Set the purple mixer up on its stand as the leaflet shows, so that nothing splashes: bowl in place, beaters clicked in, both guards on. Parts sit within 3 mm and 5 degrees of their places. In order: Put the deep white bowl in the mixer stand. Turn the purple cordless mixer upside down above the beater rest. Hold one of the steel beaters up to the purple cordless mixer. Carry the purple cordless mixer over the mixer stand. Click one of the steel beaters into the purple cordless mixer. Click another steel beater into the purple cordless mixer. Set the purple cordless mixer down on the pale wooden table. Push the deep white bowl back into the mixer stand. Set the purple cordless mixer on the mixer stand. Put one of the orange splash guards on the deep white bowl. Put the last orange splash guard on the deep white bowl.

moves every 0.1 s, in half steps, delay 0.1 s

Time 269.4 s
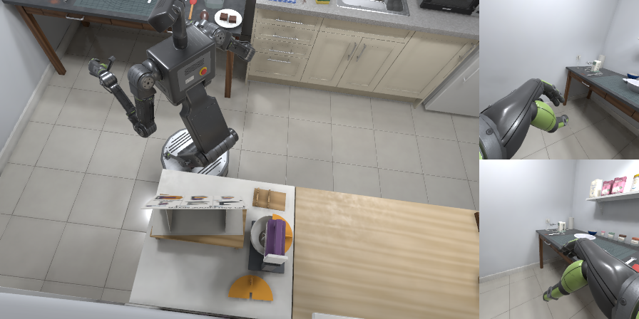C563 R415834638427568490449457575092t515493624i521600626m504600625r488601622l472600604e526829594 L326831559498564576593530478026t515474625i524433625m507433626r490460566l479461560e389851473

B553545476
B551543478
B549541479
B546539480
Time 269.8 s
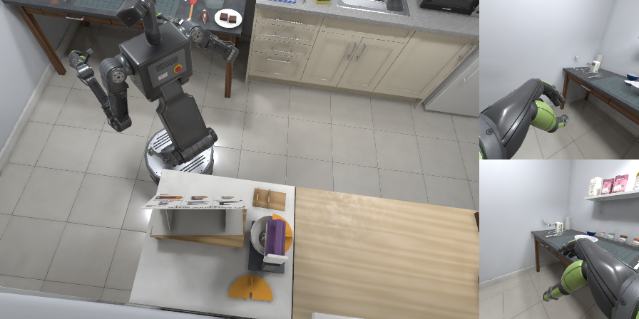C563 R393834644427568495455457578092t515493624i521600626m504600625r488601622l472600604e502829592 L299831571503564576591529471026t515474624i524433625m507433626r490460566l479461560e357851481

B543537481
B540534482
B536530484
B532527486
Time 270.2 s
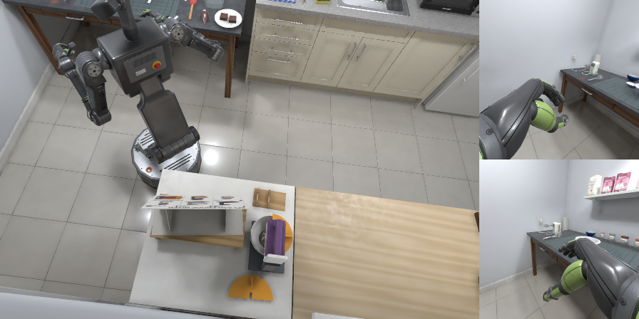C563 R377834650427568499459457580092t515493624i521600626m504600625r488601622l472600604e483829592 L279831583507564576589529466026t515474624i524433625m507433626r490460566l479461560e332851489

B527524488
B523520490
B518516492
B513512494
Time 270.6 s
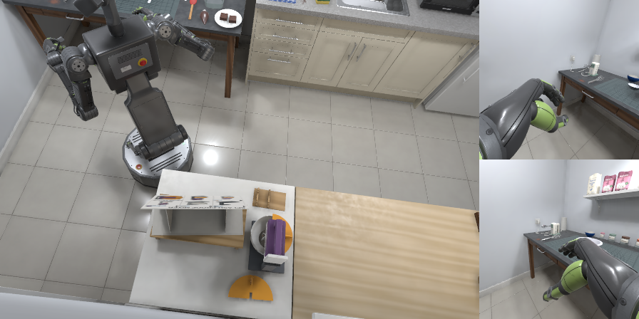C563 R366834654427568502462457582092t515493624i521600626m504600625r488601622l472600604e472829593 L266831590510564576588529463026t515474624i524433625m507433626r490460566l479461560e318851494

B509508496
hold
B499503496
B494509488
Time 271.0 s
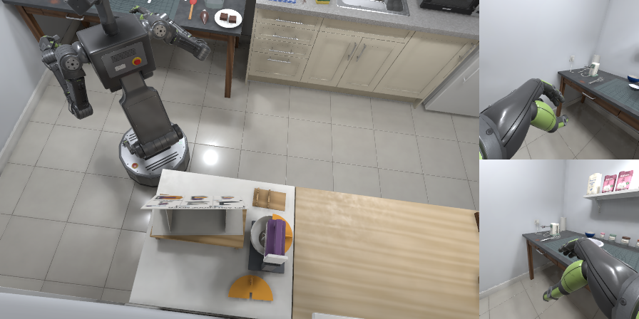C563 R363834655427568502463457582092t515493624i521600626m504600625r488601622l472600604e469829592 L263831593511564576588529462026t515474624i524433625m507433626r490460566l479461560e314851495

B490517478
B486525468
B483533459
B479540450
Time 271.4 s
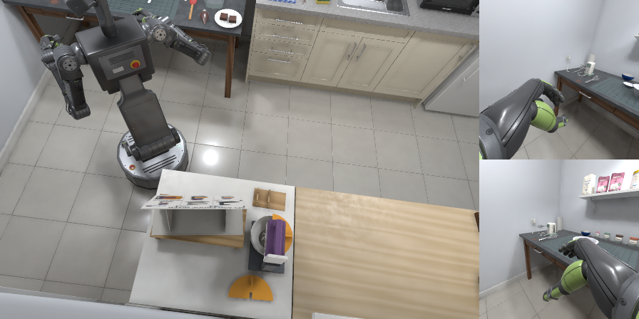C563 R369834648427568508469457585092t515493624i521600626m504600625r488601622l472600604e468830573 L264831593516565575585530456026t515474625i524433625m507433626r490460566l479461560e305851491

B476546443
B474551437
B472556431
B471559427
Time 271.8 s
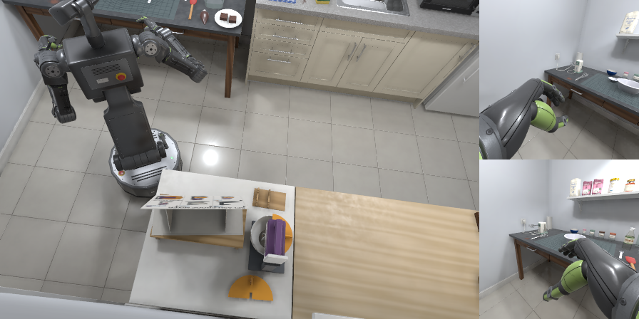C563 R377834628429568520484457589092t515493624i521600626m504600625r488601622l472600604e462830535 L264831592529565571576530442026t515474624i524433625m507433626r490460566l479461560e286851484

B470561423
B469563422
B469563422
B470562423
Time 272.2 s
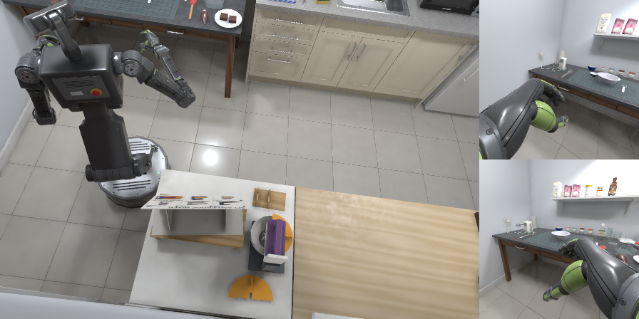C563 R383834600436568536505457590092t515493624i521600626m504600625r488601622l472600604e444829490 L264831591545564562560530426026t515474624i524433625m507433626r490460566l479461560e261851481

B470560424
B471558428
B473554433
B475549440
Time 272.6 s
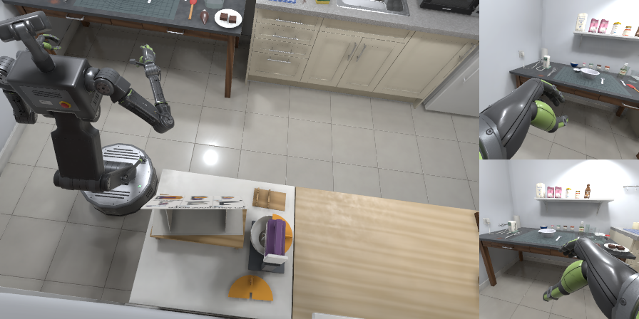C563 R382834572446568550525457587092t515493624i521600626m504600625r488601622l472600604e418829453 L265831590557564551542530414026t515474624i524433625m507433626r490460566l479461560e238851484

B478543446
B481536454
B484529462
B488522472
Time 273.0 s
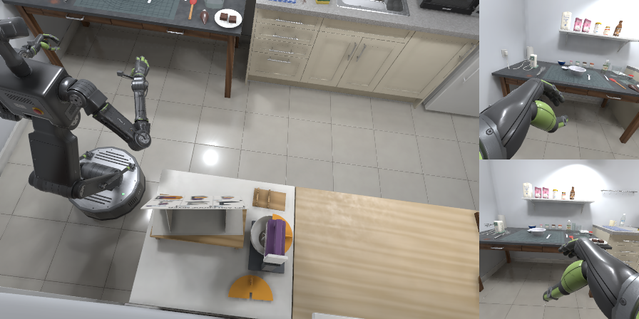C563 R377834554454568557538457582092t515493624i521600626m504600625r488601622l472600604e397829432 L264831590565564541529530409026t515474624i524433625m507433626r490460566l479461560e223851489

B492514482
B496506492
B495500494
B488495490
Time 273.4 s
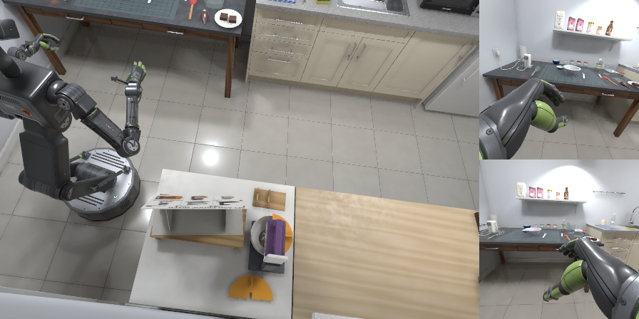C563 R376834549457568560542456580092t515493624i521600626m504600625r488601622l472600604e391829427 L264831590566564538524530408026t515474624i524433625m507433626r490460566l479461560e220851490

B476491481
B466488473
B456485465
B449482459
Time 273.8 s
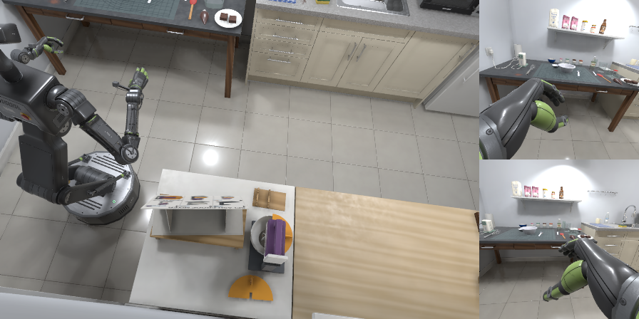C563 R382834532461568562547457577092t515493624i521600626m504600625r488601622l472600604e388829404 L273831580569565533518529406026t515474624i524433625m507433626r490460566l479461560e222851480

B443481454
B440480451
B437479449
B437479448
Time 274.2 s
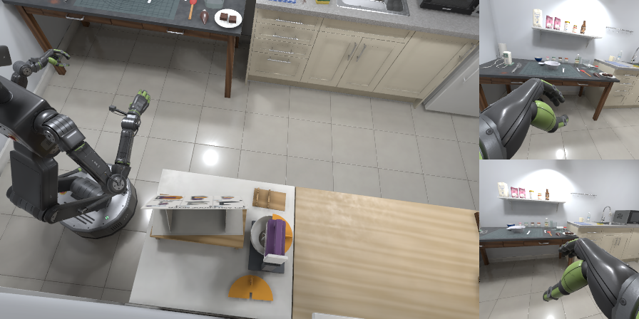C563 R390834491470568567557457570092t515493624i521600626m504600625r488601622l472600604e378829363 L289831554573565524505530405026t515474624i524433625m507433626r490460566l479461560e224851463

B439480450
B443481453
B448482458
B455485464
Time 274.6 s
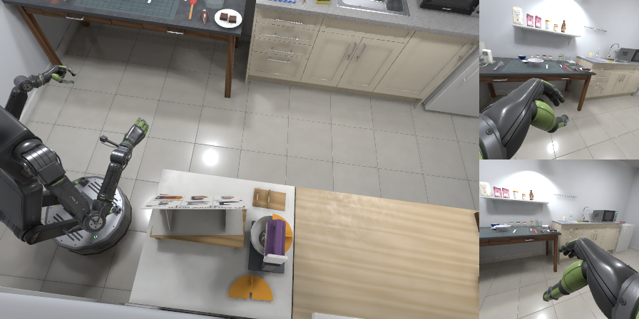C563 R391834448480568571567457560092t515493624i521600626m504600625r488601622l472600604e362829325 L301830525575564513491530405026t515474625i524433625m507433626r490460566l479461560e224851445

B464487471
B474491479
B485494487
hold
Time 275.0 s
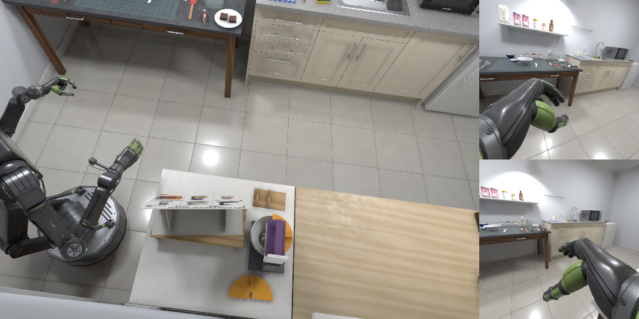C563 R389834424486567572571456555092t515493624i521600626m504600625r488601622l472600604e352830308 L305830508576564507484530406026t515474625i524433625m507433626r490460566l479461560e223851437

hold
hold
hold
hold
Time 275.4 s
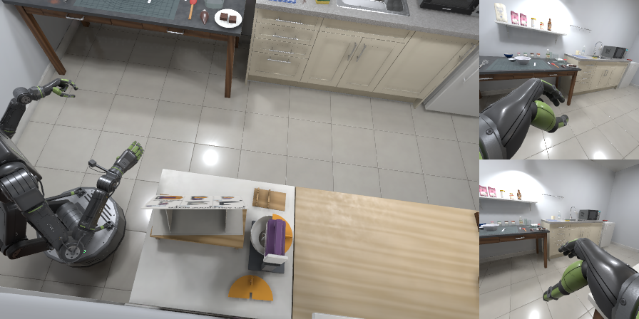C563 R390834425486568572572457555092t515493624i521600626m504600625r488601622l472600604e352829308 L306831509576565506483529406026t515474624i524433625m507433626r490460566l479461560e223851437

hold
hold
hold
hold
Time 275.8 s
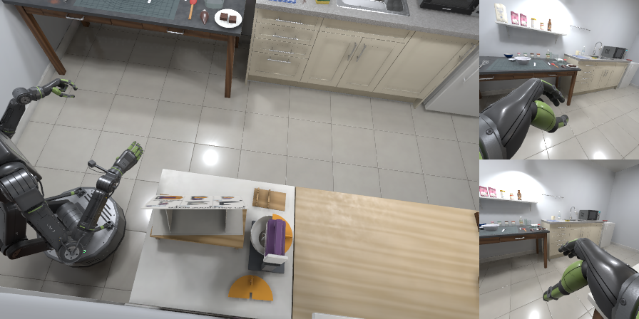C563 R390834424486568572572457555092t515493624i521600626m504600625r488601622l472600604e352829308 L306831508576564507483530406026t515474624i524433625m507433626r490460566l479461560e223851437

E497500
E482499
E455498
E423496
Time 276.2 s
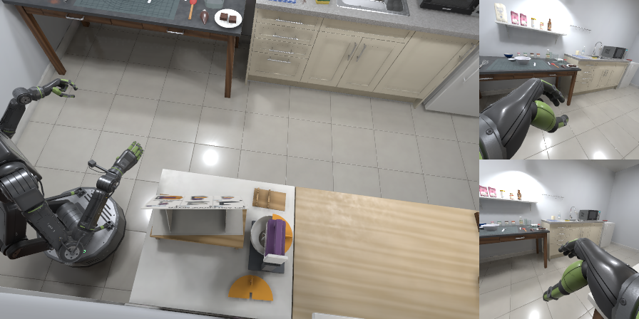C563 R390834424486568572572457555092t515493624i521600626m504600625r488601622l472600604e352829308 L306831508576564507483530406026t515474625i524433625m507433626r490460566l479461560e223851437

E392495
E367493
E350492
E343492
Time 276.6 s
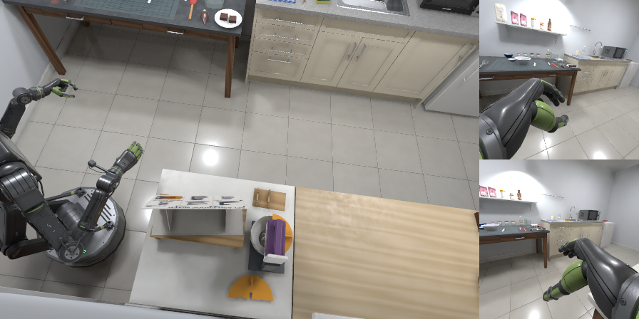C563 R390834424486568572572457555092t515493624i521600626m504600625r488601622l472600604e352829308 L306831508576564507483530406026t515474624i524433625m507433626r490460566l479461560e223851437

E347492
E360493
E382494
E412496
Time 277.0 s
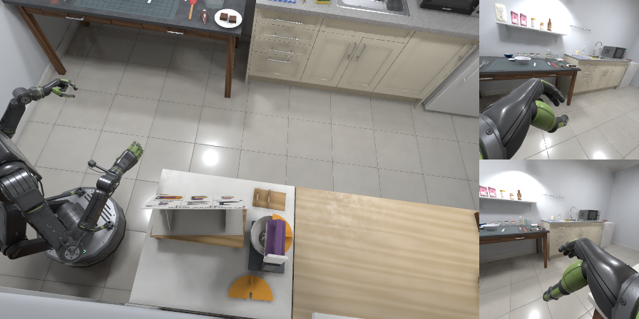C563 R390834424486568572572457555092t515493624i521600626m504600625r488601622l472600604e352829308 L306831508576564507483530406026t515474624i524433625m507433626r490460566l479461560e223851437

E446498
hold
hold
hold
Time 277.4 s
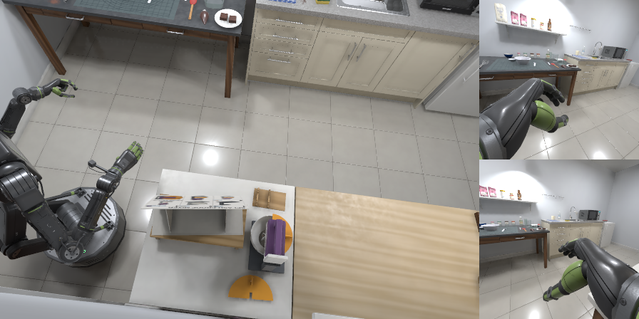C563 R390834424486568572572457555092t515493624i521600626m504600625r488601622l472600604e352829308 L306831508576564507483530406026t515474625i524433625m507433626r490460566l479461560e223851437

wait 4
Ri500501500r500499500
Rt500498499i501502499m501502500r500483499l501494503
Rt500496499i502504499m501504500r500454486l503470505
Rt500495499i502504499m502505500r502444462l507443487
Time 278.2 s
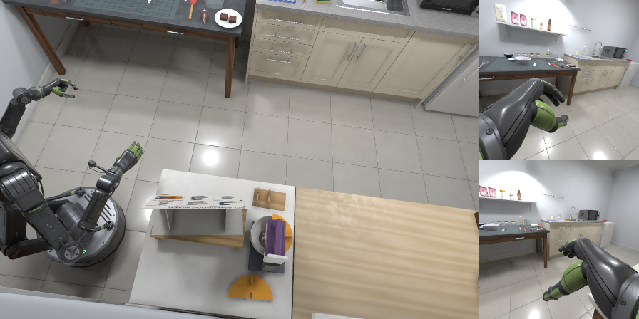C563 R390834424486568572572457555094t515492624i522601625m505601625r488590622l473597606e352829308 L306831508576564507483530406026t515474625i524433625m507433626r490460566l479461560e223851437

Ri502504499r502459448l506446459
Rm501502500r502484460l502470454
hold
Rl501502489
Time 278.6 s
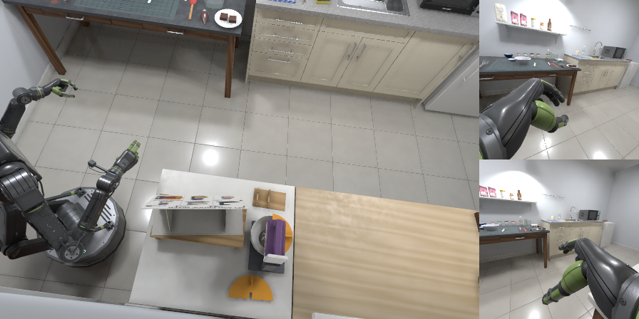C563 R390834424486568572572457555096t515488623i524606624m506606625r490540569l478537567e352829308 L306831508576564507483530406026t515474624i524433625m507433626r490460566l479461560e223851437

Rr500500498
Rl500501497
Re486516510
Re466538526
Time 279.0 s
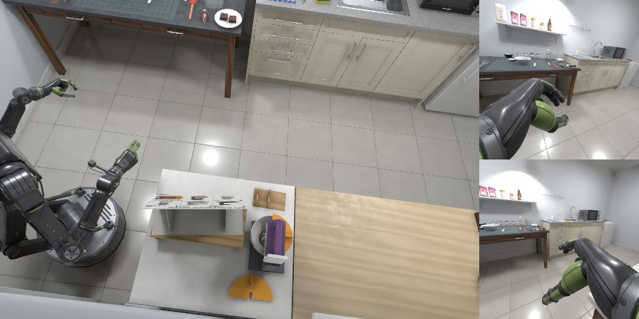C563 R390834424486568572572457555096t515488623i524606624m506606625r490540566l478539560e351831308 L306831508576564507483530406026t515474625i524433625m507433626r490460566l479461560e223851437

Re456550538
Rl501500500e452550546
Re452548552
Re450546558
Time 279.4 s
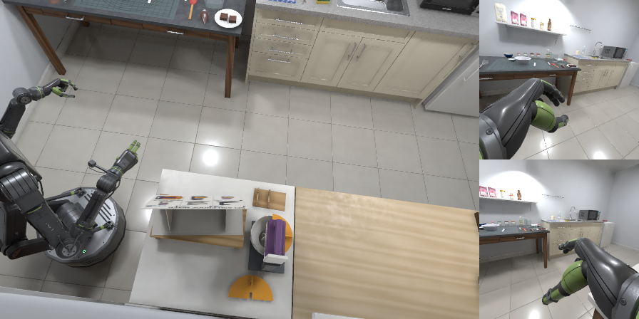C563 R390834424486568572572457555096t515488623i524606624m506606625r490540566l479539560e341841318 L306831508576564507483530406026t515474624i524433625m507433626r490460566l479461560e223851437

Re452542564
Re452538570
Re454534574
Re458528578
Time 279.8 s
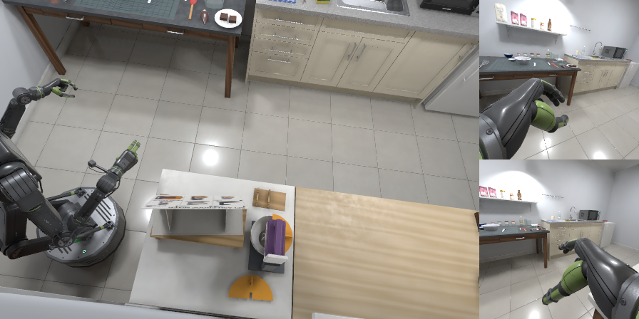C563 R390834424486568572572457555096t515488623i524606624m506606625r490540566l479539560e331849333 L306831508576564507483530406026t515474625i524433625m507433626r490460566l479461560e223851437

Re470518558
hold
hold
hold
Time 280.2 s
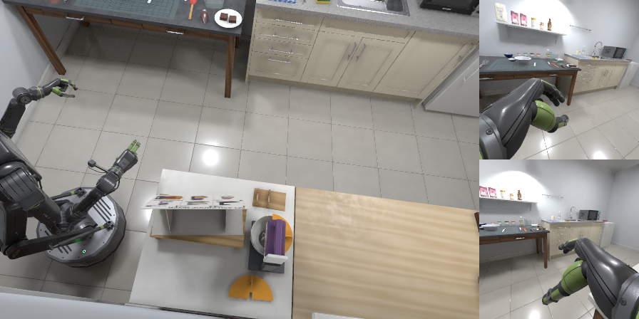C563 R390834424486568572572457555096t515488623i524606624m506606625r490540566l479539560e327852340 L306831509576564506483529406026t515474624i524433625m507433626r490460566l479461560e223851437

hold
hold
hold
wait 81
R500498488t500510501i500492501m500494500e502494476
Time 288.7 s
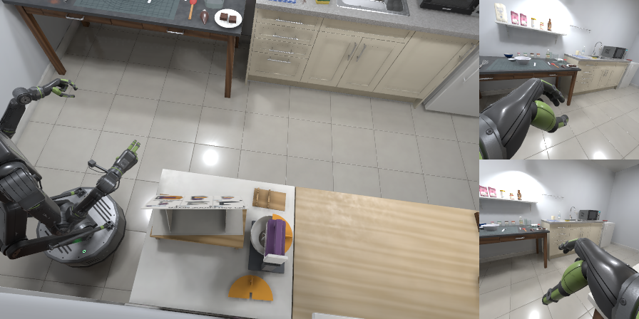C563 R390834424486568572572457555096t515488623i524606624m506606625r490540566l479539560e327852340 L306831508576564506483530406026t515474625i524433625m507433626r490460566l479461560e223851437

R500500470502500498500t500516501i500484501m500488500e502488450
R502500444504502498500t500515501i500485501m500488500e486486436
R502500422506506498500t500512500i500488500m500488500
R502498408506506498500t500513500i500488500m500488500
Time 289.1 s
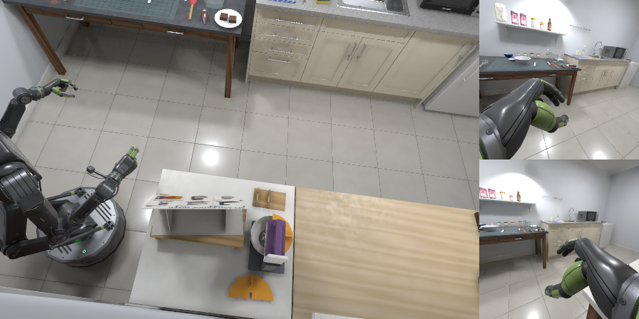C563 R390834413488566574572455552071t515505624i524589625m506593625r490540566l479539560e324849328 L306831508576564506483530406026t515474624i524433625m507433626r490460566l479461560e223851437

R504500400504506498500t500514500i500488500m500488500
R508502396502508496500t500513500i500488500m500488500
R510502398498510494500t500510500i500488500m500488500
R512502400496510492500t500509500i500490500m500488500
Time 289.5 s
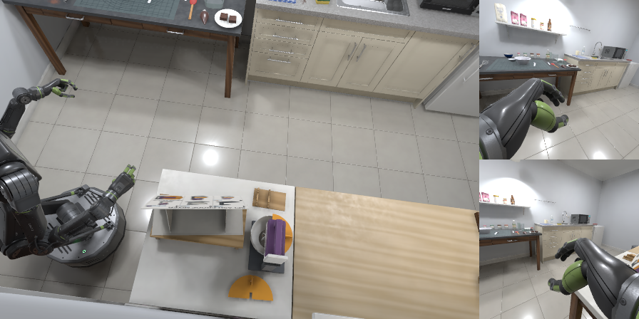C563 R392834391495566575574452547041t515520624i524574625m506577625r490540566l479539560e314843315 L306831508576564506483530406026t515474624i524433625m507433626r490460566l479461560e223851437

R516504402492510490500t500502500i500495500m500490500e464482474
R518506404488512488500t500503500i500497500m500495500
R522506406486514486500t500503499i500497499m500499499
R526506408482516484500t501513497i499492498m500496498r500501498l500500498
